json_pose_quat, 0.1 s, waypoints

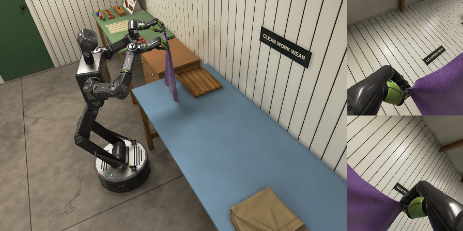R 561 -126 592, 76 11 -64, 64 10 76, 0, tips 14 40 124, 22 49 125, 3 49 125, -13 47 122, -28 49 110. L 563 137 591, 76 -9 -64, -64 8 -77, 0, tips 16 -37 124, 21 -50 125, 6 -45 124, -13 -47 122, -28 -49 109. Base. Camera 504 -1697 1419, 2 74 -67, 99 -11 -9
{"right": {"position": [0.561, -0.126, 0.592], "rotation": [0.275, 0.592, 0.687, 0.320], "gripper": 0.000, "thumb": [0.014, 0.040, 0.124], "index": [0.022, 0.049, 0.125], "middle": [0.003, 0.049, 0.125], "ring": [-0.013, 0.047, 0.122], "little": [-0.028, 0.049, 0.110]}, "left": {"position": [0.563, 0.137, 0.591], "rotation": [0.281, -0.599, 0.680, -0.315], "gripper": 0.000, "thumb": [0.016, -0.037, 0.124], "index": [0.021, -0.050, 0.125], "middle": [0.006, -0.045, 0.124], "ring": [-0.013, -0.047, 0.122], "little": [-0.028, -0.049, 0.109]}, "base": [0.000, 0.000, 0.000]}

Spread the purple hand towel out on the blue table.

{"right": {"position": [0.561, -0.126, 0.591], "rotation": [0.272, 0.593, 0.688, 0.317], "thumb": [0.019, 0.071, 0.108], "index": [0.019, 0.031, 0.116], "middle": [0.005, 0.040, 0.120], "little": [-0.028, 0.050, 0.110]}, "left": {"position": [0.563, 0.136, 0.591], "rotation": [0.277, -0.601, 0.682, -0.311], "thumb": [0.018, -0.065, 0.110], "index": [0.019, -0.031, 0.116], "middle": [0.005, -0.039, 0.120]}, "base": [0.000, 0.000, 0.001]}
